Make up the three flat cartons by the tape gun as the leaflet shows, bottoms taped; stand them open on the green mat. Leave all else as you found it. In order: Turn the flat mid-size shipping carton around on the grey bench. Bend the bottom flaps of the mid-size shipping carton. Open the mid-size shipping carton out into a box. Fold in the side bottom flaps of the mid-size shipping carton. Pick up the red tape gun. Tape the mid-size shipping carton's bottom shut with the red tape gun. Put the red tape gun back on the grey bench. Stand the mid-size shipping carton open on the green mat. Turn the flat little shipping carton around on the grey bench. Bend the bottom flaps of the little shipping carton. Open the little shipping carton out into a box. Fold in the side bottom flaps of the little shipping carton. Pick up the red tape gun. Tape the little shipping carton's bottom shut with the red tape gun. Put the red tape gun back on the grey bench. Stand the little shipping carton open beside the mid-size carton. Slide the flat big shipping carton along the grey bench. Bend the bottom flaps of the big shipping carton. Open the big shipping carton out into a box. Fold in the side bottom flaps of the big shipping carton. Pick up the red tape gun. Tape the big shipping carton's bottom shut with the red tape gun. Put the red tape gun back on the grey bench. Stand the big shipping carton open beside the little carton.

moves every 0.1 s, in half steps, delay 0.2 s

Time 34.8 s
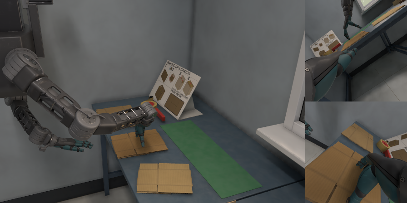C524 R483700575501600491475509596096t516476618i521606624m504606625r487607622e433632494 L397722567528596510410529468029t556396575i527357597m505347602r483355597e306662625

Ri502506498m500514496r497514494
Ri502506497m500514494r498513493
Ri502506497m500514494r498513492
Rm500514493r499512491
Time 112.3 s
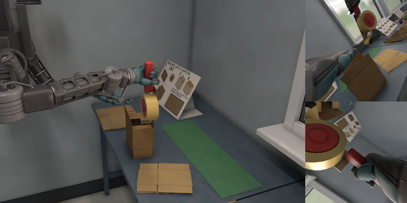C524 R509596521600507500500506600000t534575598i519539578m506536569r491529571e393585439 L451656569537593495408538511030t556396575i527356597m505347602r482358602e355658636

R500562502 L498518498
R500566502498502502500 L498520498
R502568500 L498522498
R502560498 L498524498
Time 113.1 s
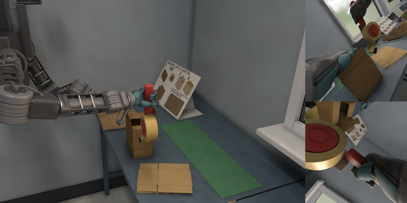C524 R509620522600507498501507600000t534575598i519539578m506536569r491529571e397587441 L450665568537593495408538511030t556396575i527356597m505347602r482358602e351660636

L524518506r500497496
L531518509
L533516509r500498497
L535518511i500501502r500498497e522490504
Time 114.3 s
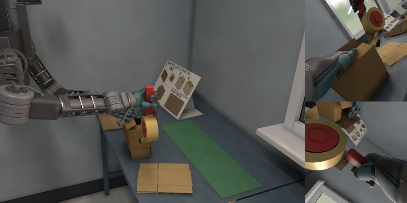C524 R509620522600507498501507600000t534575598i519539578m506536569r491529571e397587441 L464679572539592495409540511031t556396575i526354594m506347602r483355596e355658637

Li501505505
Li502503502m497500501
Li502503501m497501501
R500502498 Li503501500m497501501
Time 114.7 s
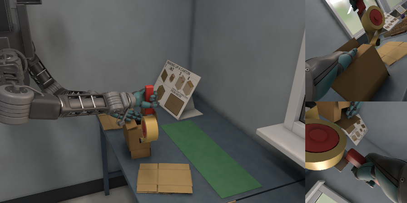C524 R510620522600507498501507600000t534575598i519539578m506536569r491529571e397587441 L464679572539592495409539511029t556396575i525358599m506346601r483355597e355658637

R500502496 Li503501499m497501501
Li502501499
Li501503501m501500500
Li501502501
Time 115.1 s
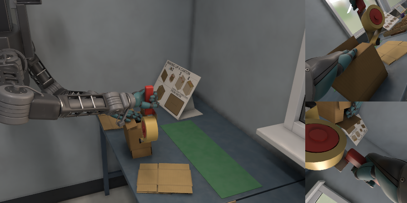C524 R509620522600507498501507600000t534575598i519539578m506536569r491529571e397587441 L464680572538592495408538511029t556396575i527357597m503347602r483355597e355658637

hold
Li501499499m501500500
L498500500i500500501
L494484499i500499500
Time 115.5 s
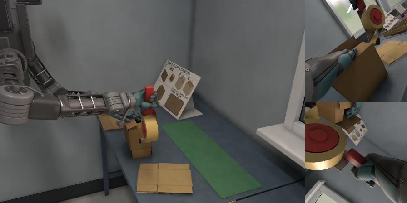C524 R509620522600507498501507600000t534575598i519539578m506536569r491529571e397587441 L464680572538592495408538511029t556396574i528359596m504346602r483355597e355658637

L490464499502504502500i500501502
L486450499
L488446499500502500500i500501503
L500450500i499502503
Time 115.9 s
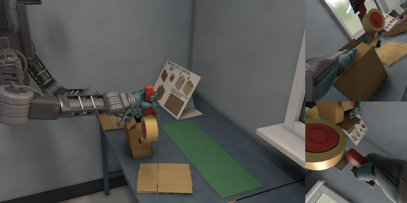C524 R509620522600507498501507600000t534575598i519539578m506536569r491529571e397587441 L462675572537593495408538513029t556396574i527357596m504346602r483355597e355658637

L516456503i499500501e526486504
L541470508500500498500i499498499
L563484514500500496500i500498498
L569494514498502496500
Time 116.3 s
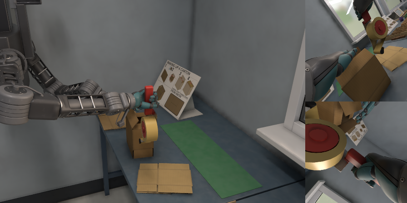C524 R509620522600507498501507600000t534575598i519539578m506536569r491529571e397587441 L463665572538593495408538513029t556396574i527358598m504346602r483355597e358657638

L565500514498502496500i500499498e541472510
L547510512i500498497e536472519
L527520509e521484514
L508528503e500500504
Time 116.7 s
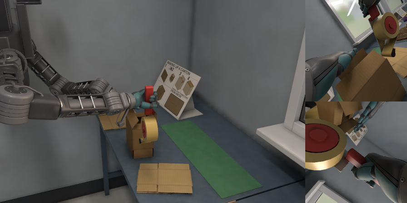C524 R509620522600507498502507600000t534575598i519539578m506536569r491529571e397587441 L477664575540592494410540514029t556396574i526358599m504346602r483355597e367651638

L494530497e490508499
L482522494i501498497e484512501
L472518493e480514502
L463520493i501500500e476516504
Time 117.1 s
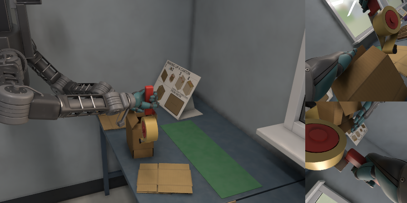C524 R509620522600507498501507600000t534575598i519539578m506536569r491529571e397587441 L478669576541591494410541513030t556396574i526356597m504346602r483355597e368650640

L461522492i502500500e476516504
L466526495502502502500e477514508
L474530502502506502500i502502502
L485538511502512502500i502503502
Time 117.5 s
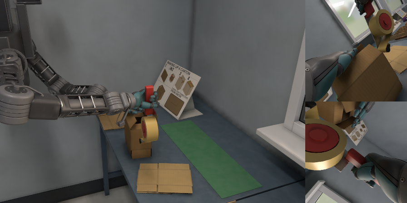C524 R510620522600507498501507600000t534575598i519539578m506536569r491529571e397587441 L472671574542591493410542513032t556396574i526353592m505346601r483355597e363653641

L492544517502516504500i502503503m500502502
L494550520501516506500i501504504r499502502
L496546518501512506500i500504504m499502502
L495552514i498504504m499502502
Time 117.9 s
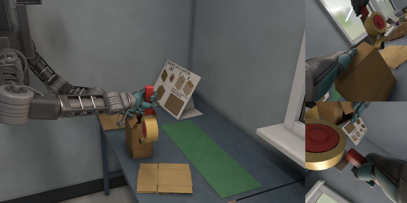C524 R509620522600507498501507600000t534575598i519539578m506536569r491529571e397587441 L470675576544589489413545521032t556396574i529352590m505346601r483354597e360654646

L493550509i497504504
L495538508i496504504m500499500r500499500
L497524508i496503503m500501502
Li496502501
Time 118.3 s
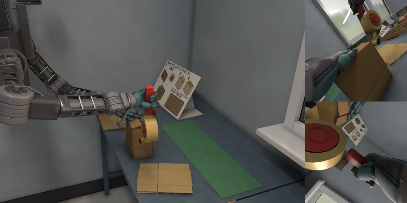C524 R510620522600507498501507600000t534575598i519539578m506536569r491529571e397587441 L469682577543589487414545525032t556396574i530352591m504345600r482354596e358655649

Li496502501r501501501
Li497502500m500503503r501502502
R500502502 Li497501500r501501501
R495510516 Lt499501502i498501499
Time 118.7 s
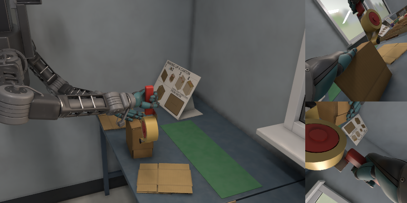C524 R510620522600507498501507600000t534575598i519539578m506536569r491529571e397587441 L469682577543589487414545525032t556396573i528353592m504345600r482353596e358655649

R491520529 Li499502501m500504505r500503503
R489520535 Lt498501503i499504503
R491514531 Li500504504m499506506r500504504
R491506527 Lt497501504i500504505m499506507
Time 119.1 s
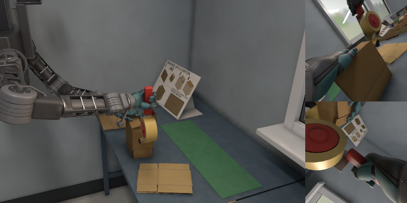C524 R508623526600507498501507600000t534575598i519539578m506536569r491529571e399587442 L469682577543589487414545525032t557396573i526353590m505344599r483353595e358655649

R492502525498500502500 Li500504506r499504504
R492498525 Li501504506r499504504
R492494525 L495520506503498506500t496501504i501504506m499506506r499504504
R491494527500498502500m500502496 Li501504506m499506506r500504504
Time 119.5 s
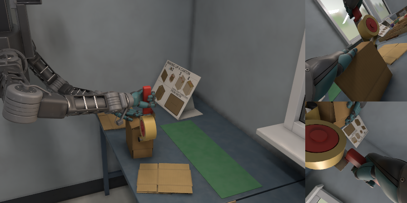C524 R507624532600507498501508600000t534575598i519539578m506536569r491529571e402587444 L469682577543589487414545525031t557396574i526355592m505345601r483355596e358655649

R491496527500498502500t493517482m499501495 Li501504506r500504505
R492498519m499501494 Lm499505506
Rt493517481i499498493 Lt496500503i502505506m499505506r500504505
Rm500501494 Lr500503503
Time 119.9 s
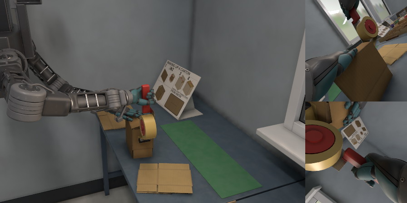C524 R506623536600506499501511599000t534574599i519539577m505536568r491530572e405587445 L469682577544589486415546525031t556397575i525355595m504347602r482356598e358655649

Li502505506m499505505r500502503
R497498506506502503500 L495522506i502505506r500502502
Lt495500502r500502502
Li503505506m499504504
